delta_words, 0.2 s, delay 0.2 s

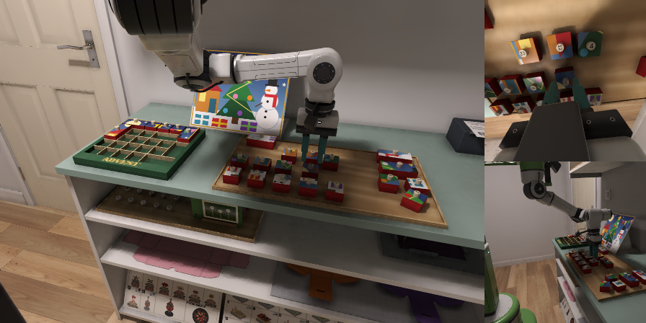R 183 396 670, 0 100 0, 98 0 -22, 30. Base. Camera 467, 0 52 85, 100 0 0

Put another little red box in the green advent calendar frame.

R right 1 down 19 near 3 close 30 B500500500
